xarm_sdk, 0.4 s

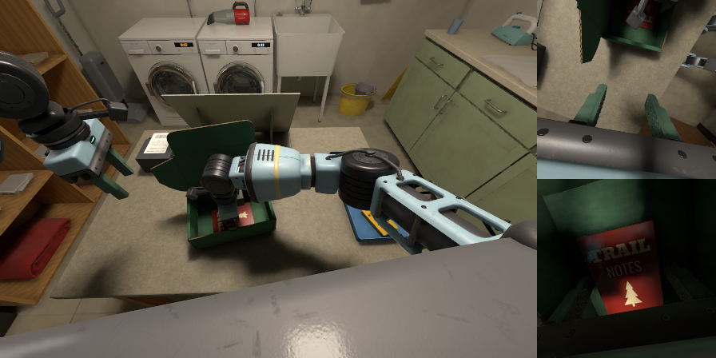R 456 47 19, -1 1 -100, 100 8 0, 99. L 455 241 247, -1 -14 -99, -100 -8 2, 54. Base. Head -10 52. Camera 150 -13 576, 61 -11 -78, -18 -98 0
right.set_servo_cartesian([456.3, 47.0, 19.0, -179.7, -0.4, 94.6])
right.set_gripper_position(761)
left.set_servo_cartesian([455.4, 241.5, 246.6, 178.7, -7.8, -85.0])
left.set_gripper_position(417)
base.move(0.0, 0.0, 0.0)
head.move(-10.2, 51.6)

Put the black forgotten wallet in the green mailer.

right.set_servo_cartesian([455.2, 38.6, 99.0, -179.9, -0.5, 94.6])
right.set_gripper_position(831)
left.set_servo_cartesian([455.4, 241.4, 246.7, 178.7, -7.8, -85.0])
head.move(-10.1, 51.5)
